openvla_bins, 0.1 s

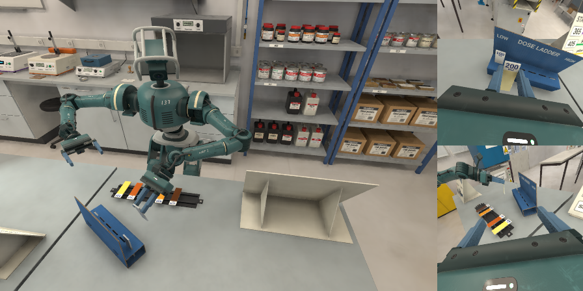R -571 50 937, 69 58 -43, -70 39 -59, 110. L -273 214 757, -52 80 -31, -83 -37 42, 29. Base. Camera 751, 2 -82 -57

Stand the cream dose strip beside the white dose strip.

128 128 128 128 128 128 255 121 130 122 116 128 134 49 128 128 128
